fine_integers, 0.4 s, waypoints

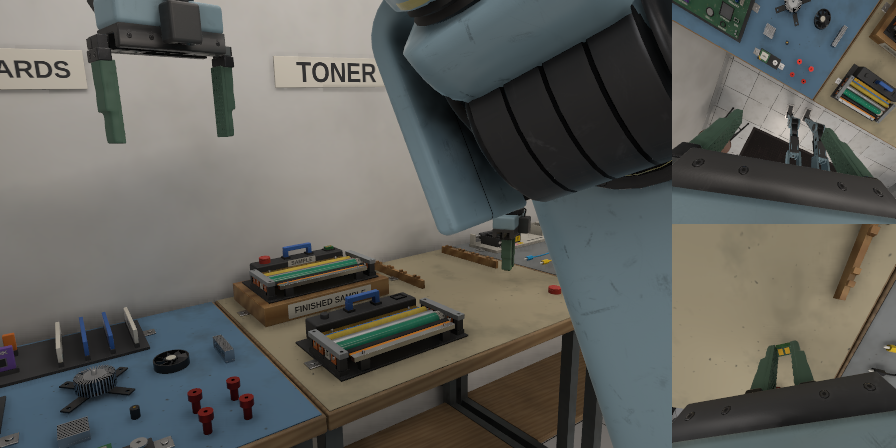R 419 -514 44, 0 0 -100, 20 -98 0, 19. L 425 284 387, 0 0 -100, 0 -100 0, 110. Base. Camera -39 533 384, 68 -70 -21, -73 -69 -5
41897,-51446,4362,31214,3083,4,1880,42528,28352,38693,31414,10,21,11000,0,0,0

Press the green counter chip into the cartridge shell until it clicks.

45249,-36363,7923,31397,-549,-36,0,42555,28406,38642,31411,9,18,11000,7,-19,-1
